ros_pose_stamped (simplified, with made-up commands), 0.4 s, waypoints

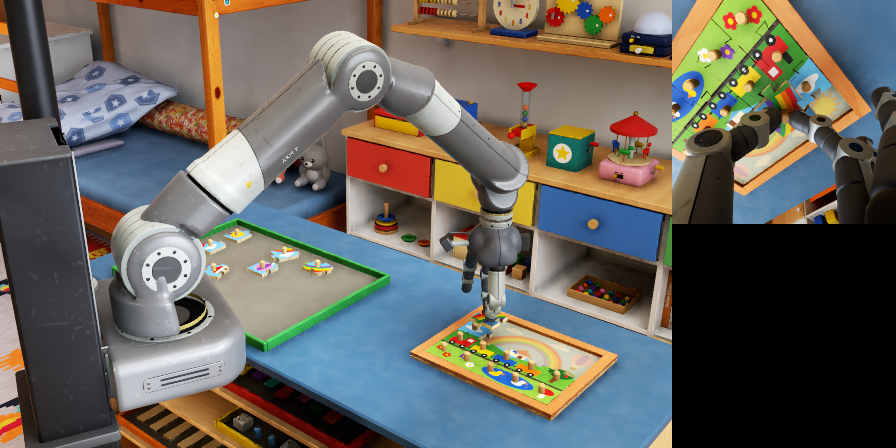R 691 72 80, 0 0 -100, 40 92 0, 6, tips 0 -15 176, 30 96 176, 0 15 178, -30 94 176. Base. Camera -130 -1078 845, 37 84 -39, 91 -40 -2
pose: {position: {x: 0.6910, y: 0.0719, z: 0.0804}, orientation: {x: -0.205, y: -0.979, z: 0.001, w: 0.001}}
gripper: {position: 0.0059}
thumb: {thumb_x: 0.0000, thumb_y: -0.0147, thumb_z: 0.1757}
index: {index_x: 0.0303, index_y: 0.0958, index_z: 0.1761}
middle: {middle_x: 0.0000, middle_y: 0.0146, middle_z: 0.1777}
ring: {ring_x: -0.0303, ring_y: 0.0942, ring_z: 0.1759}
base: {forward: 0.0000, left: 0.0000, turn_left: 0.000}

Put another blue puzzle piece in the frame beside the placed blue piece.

pose: {position: {x: 0.7040, y: 0.0563, z: 0.0652}, orientation: {x: -0.194, y: -0.981, z: 0.003, w: -0.002}}
gripper: {position: 0.0000}
thumb: {thumb_x: 0.0000, thumb_y: -0.0030, thumb_z: 0.1709}
index: {index_x: 0.0303, index_y: 0.0954, index_z: 0.1762}
middle: {middle_x: 0.0000, middle_y: -0.0033, middle_z: 0.1698}
ring: {ring_x: -0.0303, ring_y: 0.0943, ring_z: 0.1758}
